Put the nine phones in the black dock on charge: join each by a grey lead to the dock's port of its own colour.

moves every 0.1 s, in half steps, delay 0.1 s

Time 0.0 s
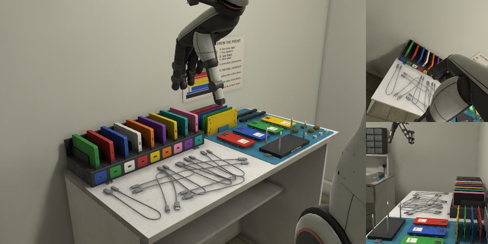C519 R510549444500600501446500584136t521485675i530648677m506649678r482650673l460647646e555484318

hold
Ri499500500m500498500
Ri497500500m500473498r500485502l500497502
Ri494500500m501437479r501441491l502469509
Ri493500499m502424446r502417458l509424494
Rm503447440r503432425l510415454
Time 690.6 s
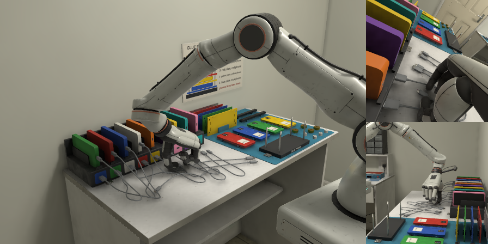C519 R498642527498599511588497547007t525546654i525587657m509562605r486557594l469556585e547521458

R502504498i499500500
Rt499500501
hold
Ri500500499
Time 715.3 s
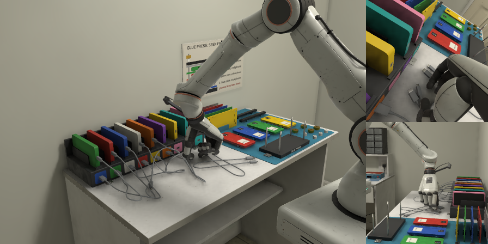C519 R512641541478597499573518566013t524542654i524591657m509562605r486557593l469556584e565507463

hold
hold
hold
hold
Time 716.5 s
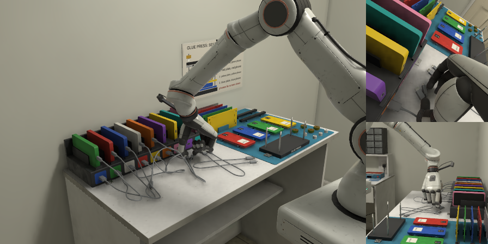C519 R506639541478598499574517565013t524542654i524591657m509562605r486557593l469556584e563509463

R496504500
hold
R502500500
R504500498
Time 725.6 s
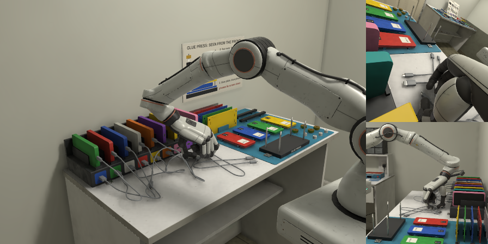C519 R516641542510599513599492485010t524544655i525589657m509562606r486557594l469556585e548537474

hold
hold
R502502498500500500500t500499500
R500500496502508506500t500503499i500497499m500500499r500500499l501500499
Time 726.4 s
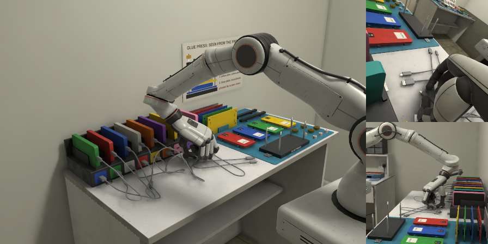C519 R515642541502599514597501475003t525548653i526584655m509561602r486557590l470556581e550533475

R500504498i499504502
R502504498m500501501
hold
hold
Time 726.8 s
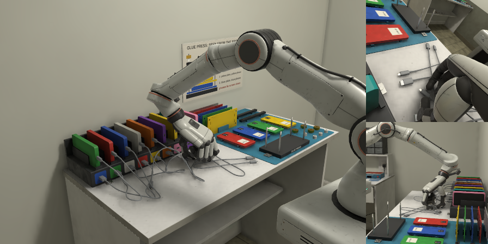C519 R515643541498599514595506469008t524545655i525587656m509561605r486557593l470556584e552532475

hold
hold
R502502500t500506500i500496501
R500504500498498502500
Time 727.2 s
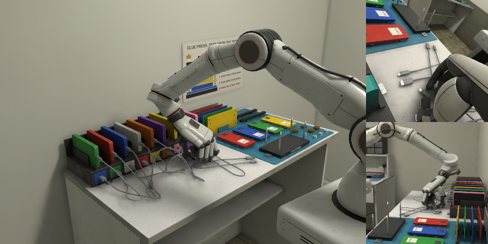C519 R515643541498599514595506469008t524545655i525587656m509562605r486557593l470556584e552532475

Ri500495500
R500504498500498502500t500503500i500496501
Ri501496501
Rt500498500i500500501
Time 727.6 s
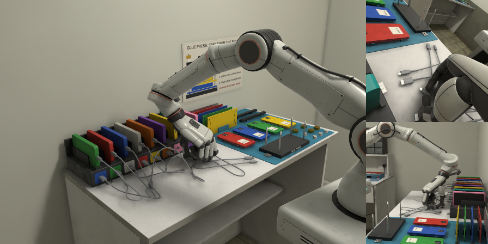C519 R515643541497599513595507470000t524551655i526583656m509562605r486557593l470556584e552532475

Rt500502498i500498499m500500499r500500499l500500499
Rt500505497i500495498m500500495r500500496l501500496
R502504500t501507497i501494498
Rm500500495r500500496l501501496
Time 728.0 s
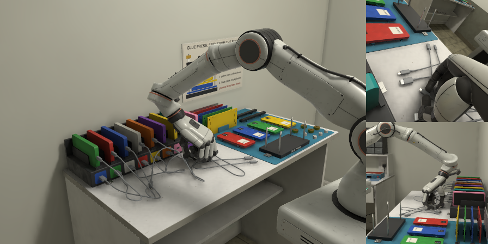C519 R515643540497599513595507470000t524551654i526581655m509562603r486557592l470556583e552532475

Rm500500496r500500496l501501496
R502500500t502511495i502490495m500500496r500500496
R502498500t503520490i503482490m500500496r499501496l500501497
R502494500t504528484i505475484m500500496r499501497l500501497
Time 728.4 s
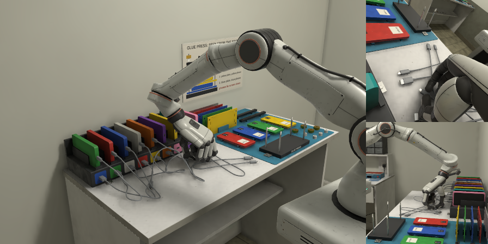C519 R515643540497599513595507470000t524552654i526580655m509562597r487557586l470557578e552532475

R502488500m500500496r500501497l500501497
R506484498500506498500t505527484i502474483m500500496r500501497l500501497
R515484493500518494500m500501497
R525486486501530492500m500501497r499502498l500501498
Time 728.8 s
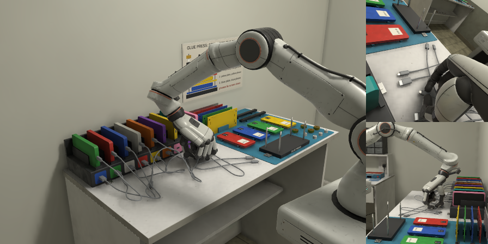C519 R515641540498599513595507469000t521553654i526580657m509562592r486558582l470558574e552531475

R534488477500536496500m500501498
R539488469500536498500
R539488459500536500500r500502499
R536492451500536500500
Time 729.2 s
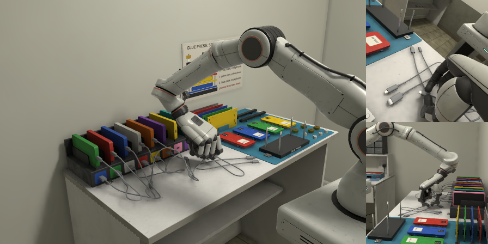C519 R521639536505599514584504446000t520553654i526580657m509563589r486559580l469559572e555529476

R533496444498538500500
R527500440498536500500
R521502435498534500500
R516502431498532500500
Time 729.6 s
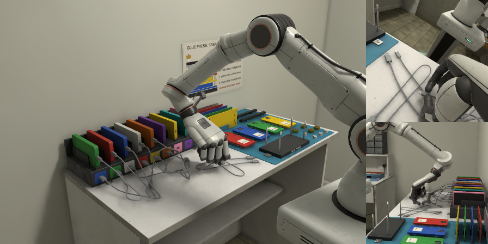C519 R528638524508599513566504425000t520553654i526580657m509563589r486561580l469559572e559521474

R510504431498530500500
R503504434498524502500
R499506438498520502500
R498504454498514502500
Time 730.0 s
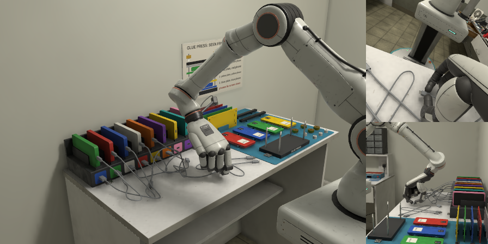C519 R530640509511599511548504413000t520553654i526580657m509564589r486561580l469559572e562515470

R500504478
R504502502
R507504519
R506502521
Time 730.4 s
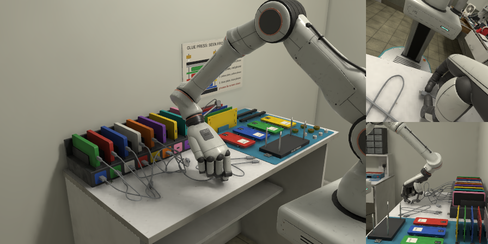C519 R530641504511599510543504410000t520553654i526580657m509564589r486561580l469559572e563514469

R503500512
hold
hold
hold
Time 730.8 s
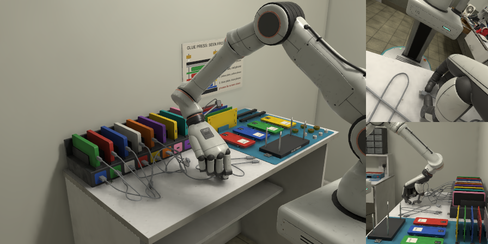C519 R530641507511599509543503410000t520553654i526580657m509564589r486561580l469559572e563515471

hold
hold
hold
hold
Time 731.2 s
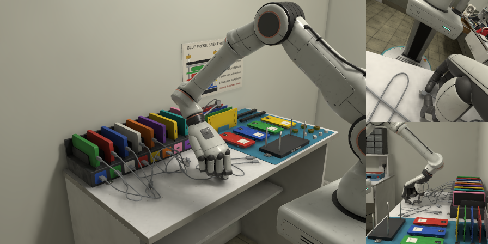C519 R530641507511599509543504410000t520553654i526580657m509564589r486561580l469559572e563515471

hold
hold
hold
hold
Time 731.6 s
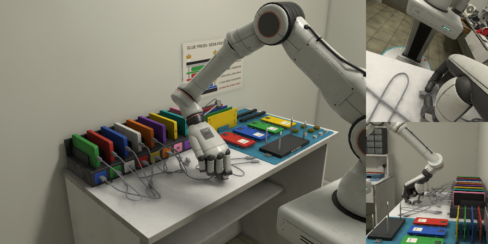C519 R530641507511599509543504410000t520553654i526580657m509564589r486561580l469559572e563515471

hold
hold
R502500498
R504504498
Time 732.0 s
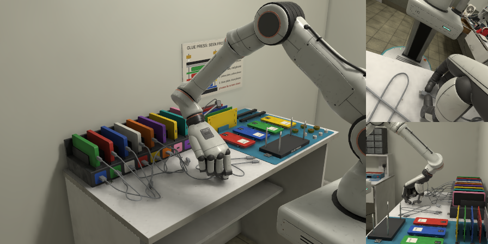C519 R530641507511599509543504410000t520553654i526580657m509564589r486561580l469559572e563515471

R504506500
R502506500
hold
R502500498
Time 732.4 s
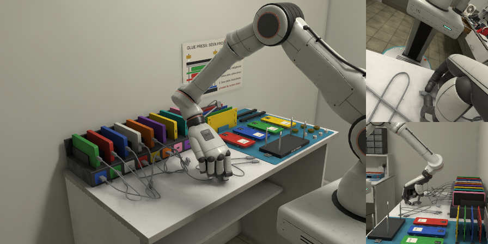C519 R530643507511599509543504410000t520553654i526580657m509564589r486561580l469559572e562516471

hold
hold
Rt504516492i503484491
Rt500502499i500498499
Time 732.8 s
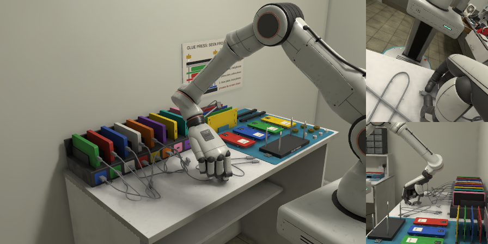C519 R530643507511599509543504410000t520553654i526580657m509564589r486561580l469559572e562516471

Rt500499500i500501500
Rt500498500i500502500
Rt500497500i500503500
Rt500497500
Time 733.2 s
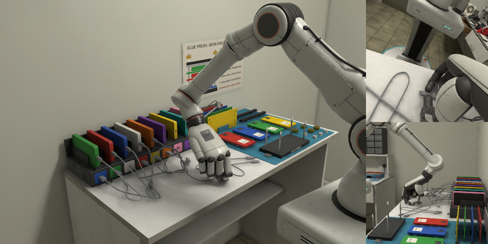C519 R530643507511599509543504410000t520552654i526581657m509564589r486561580l469559572e562516471

Rt502492500i499509500m500499505r500498503l500499502
Rt503488500i498515499m500499508r500499505l501497508
Rt502484501i497521499m500499508r500496507l500499506
Rt501489501i498517499m499500509r500498508l500499503
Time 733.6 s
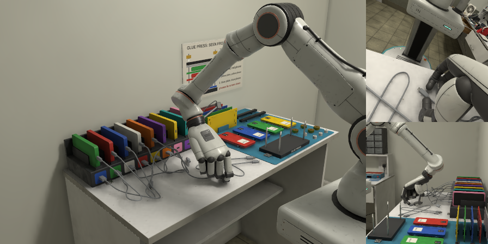C519 R530643507511599509543504410012t522544654i525591657m509562594r486559583l469558575e562516471

Ri499506500m499500508r500499507l501498504
Rl502498504
Ri500497501m500500503r500500503l501499505
Ri500497501r500500502
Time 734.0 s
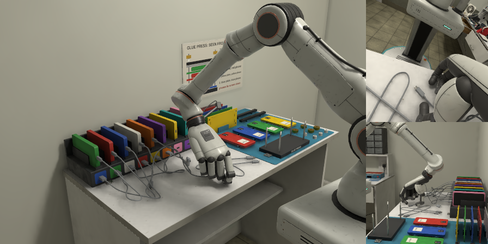C519 R530643507511599509543503410029t523533655i523604656m508562604r486557592l470555581e562516471

R502498500i500497501
R502494500i500497500
R502488500
R502476498
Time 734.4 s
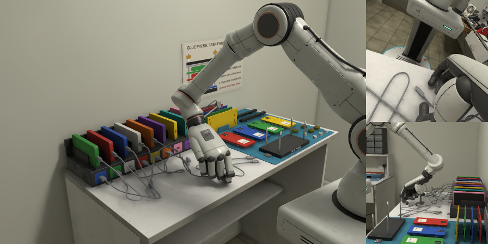C519 R530643507511599509543504410028t523532655i523601657m509562605r486557594l470555584e562516471

R502470500500494500500
R502472502502480500500
R501472508504468500500
R501470514504458502500
